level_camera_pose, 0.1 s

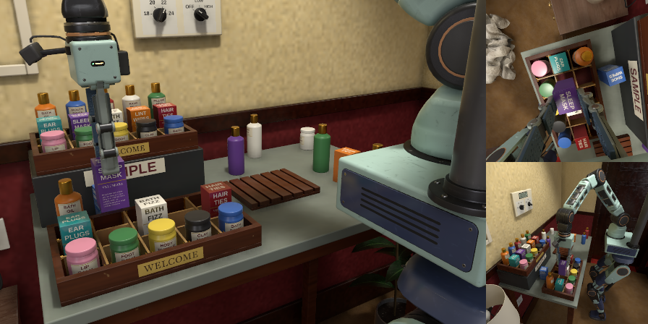R -227 206 628, 0 100 1, -47 -1 88, 42. Base. Camera 1192, -1 33 94, 100 2 0
R443552407500600501453499588042 B500500500

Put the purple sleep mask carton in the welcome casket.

R443559407500600501453499588039
